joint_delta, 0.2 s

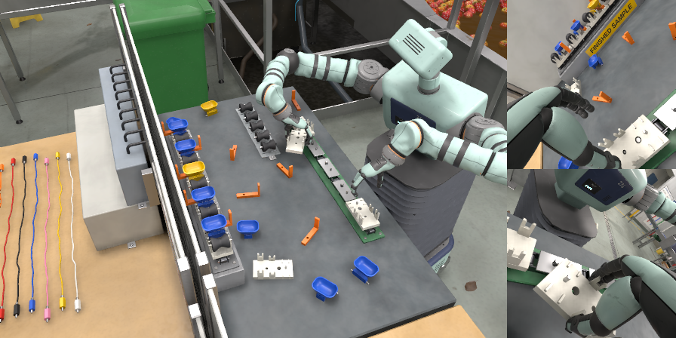R joints 98 73 -65 94 -82 112 61, 493 -202 936, 1 0 -100, -63 78 0, 50, tips 13 7 104, 18 69 105, 3 70 105. L joints 118 76 -75 121 108 -85 82, 527 136 992, 0 1 -100, -95 31 0, 67, tips 13 0 105, 18 -79 105, 3 -79 105. Torso joints 122. Base. Camera 1312 670 1904, -43 -59 -68, -80 60 -2

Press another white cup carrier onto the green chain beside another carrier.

R524492479545483573386485t503537490i499474494m500486497 Lt500500500i500499500m500500500 B500500500
